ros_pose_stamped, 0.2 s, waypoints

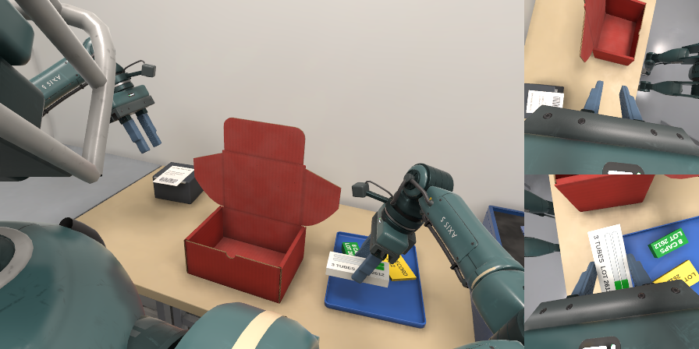R 530 -240 88, -4 40 -92, 99 11 0, 53. L 532 239 258, 1 -49 -87, -100 -1 -1, 31. Base. Camera -77 -280 561, 83 34 -44, 39 -92 2
right_pose: {position: {x: 0.5296, y: -0.2404, z: 0.0881}, orientation: {x: -0.654, y: -0.728, z: -0.138, w: 0.152}}
right_gripper: {position: 0.0529}
left_pose: {position: {x: 0.5319, y: 0.2391, z: 0.2579}, orientation: {x: 0.687, y: -0.681, z: 0.183, w: 0.175}}
left_gripper: {position: 0.0305}
base: {forward: 0.0000, left: 0.0000, turn_left: 0.000}

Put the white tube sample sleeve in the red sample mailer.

right_pose: {position: {x: 0.5167, y: -0.2114, z: 0.1261}, orientation: {x: -0.664, y: -0.718, z: -0.138, w: 0.154}}
right_gripper: {position: 0.0512}
left_pose: {position: {x: 0.5321, y: 0.2392, z: 0.2578}, orientation: {x: 0.687, y: -0.681, z: 0.183, w: 0.175}}
base: {forward: 0.0000, left: -0.0002, turn_left: 0.000}
